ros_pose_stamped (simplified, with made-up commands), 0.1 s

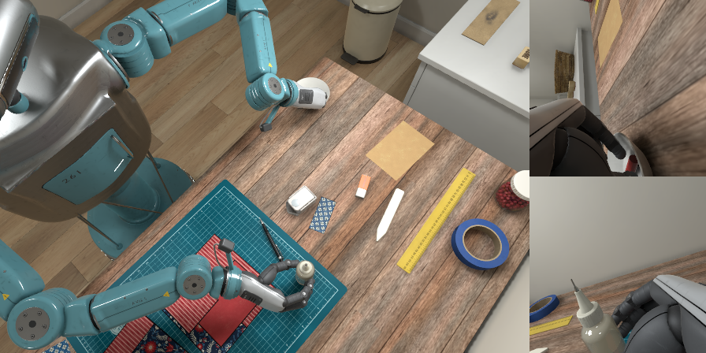R 718 144 822, 22 86 -45, 97 -25 0, 31, tips 15 23 124, 22 69 125, 4 69 125. L 432 532 778, -36 50 -79, -81 -58 0, 9, tips 15 -30 124, 15 -64 125, 6 -44 74. Camera 788 39 1593, -33 26 -91, 74 67 -8
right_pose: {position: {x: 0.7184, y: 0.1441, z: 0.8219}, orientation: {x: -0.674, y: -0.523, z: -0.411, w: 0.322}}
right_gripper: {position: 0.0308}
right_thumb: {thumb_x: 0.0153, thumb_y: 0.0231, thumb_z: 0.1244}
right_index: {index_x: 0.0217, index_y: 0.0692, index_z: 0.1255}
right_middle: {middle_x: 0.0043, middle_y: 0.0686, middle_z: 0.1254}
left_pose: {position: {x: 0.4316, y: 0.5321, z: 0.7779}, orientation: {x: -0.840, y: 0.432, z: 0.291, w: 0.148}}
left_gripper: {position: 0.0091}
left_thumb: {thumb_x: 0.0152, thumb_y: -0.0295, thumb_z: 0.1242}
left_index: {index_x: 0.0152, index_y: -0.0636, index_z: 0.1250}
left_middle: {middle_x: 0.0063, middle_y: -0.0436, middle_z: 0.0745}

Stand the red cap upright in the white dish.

right_pose: {position: {x: 0.7212, y: 0.1539, z: 0.8284}, orientation: {x: -0.673, y: -0.523, z: -0.412, w: 0.321}}
right_gripper: {position: 0.0151}
right_thumb: {thumb_x: 0.0181, thumb_y: 0.0493, thumb_z: 0.1167}
right_index: {index_x: 0.0205, index_y: 0.0502, index_z: 0.1205}
right_middle: {middle_x: 0.0044, middle_y: 0.0597, middle_z: 0.1225}
left_pose: {position: {x: 0.4315, y: 0.5323, z: 0.7772}, orientation: {x: -0.840, y: 0.432, z: 0.291, w: 0.148}}
left_gripper: {position: 0.0095}
left_thumb: {thumb_x: 0.0154, thumb_y: -0.0293, thumb_z: 0.1242}
left_index: {index_x: 0.0149, index_y: -0.0642, index_z: 0.1251}
left_middle: {middle_x: 0.0063, middle_y: -0.0435, middle_z: 0.0745}
